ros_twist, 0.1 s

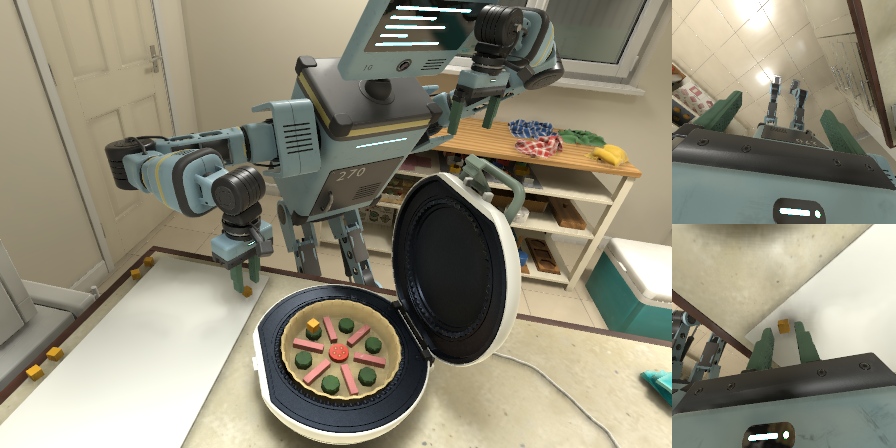R 335 -454 47, 2 0 -100, 34 -94 1, 30. L 352 100 311, 0 0 -100, 0 -100 0, 110. Base. Camera 896 -635 571, -69 48 -55, 53 84 7

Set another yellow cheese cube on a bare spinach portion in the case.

right_twist: {linear: {x: -0.002, y: 0.000, z: -0.059}, angular: {x: 0.00, y: 0.00, z: 0.00}}
right_gripper: {position: 0.030}
left_twist: {linear: {x: 0.000, y: 0.000, z: 0.000}, angular: {x: 0.00, y: 0.00, z: 0.00}}
left_gripper: {position: 0.110}
cmd_vel: {linear: {x: 0.000, y: 0.000}, angular: {z: 0.00}}
